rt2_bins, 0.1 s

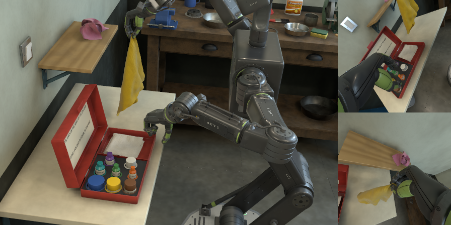R 498 -82 1230, 9 -1 -100, 85 -51 9, 0, tips 17 45 122, 23 58 125, 6 52 124, -10 43 56, -22 42 51. L 339 337 1053, 8 -5 -100, -78 62 -10, 40, tips 15 -19 124, 24 -74 125, 6 -75 125, -10 -40 66, -22 -39 60. Base. Camera 210 1626 1965, 6 -84 -53, -99 -10 5

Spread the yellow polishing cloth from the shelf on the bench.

0 128 128 129 129 127 116 255 128 128 128 128 128 128 128 128 128 128 128 128 128 128 128 128 128 128 128 128 128 149 128 128 128 128 128 128 128 128 128 128 128 128 128 128 128 128 128 128
